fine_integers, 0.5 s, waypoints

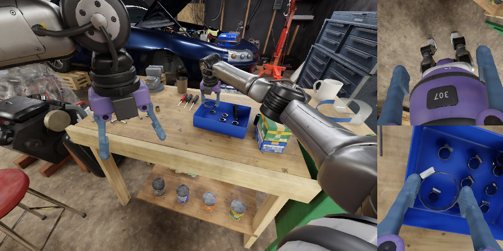R 674 -463 111, 17 -22 -96, -78 -62 0, 58. L 373 -50 270, 0 0 -100, 0 -100 0, 100. Camera 116 -41 491, 70 -37 -61, -47 -88 0
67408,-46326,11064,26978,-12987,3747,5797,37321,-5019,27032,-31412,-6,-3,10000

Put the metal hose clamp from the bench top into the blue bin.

68130,-47204,7264,26978,-12958,3753,5515,37328,-5003,27030,-31413,-9,-1,10000
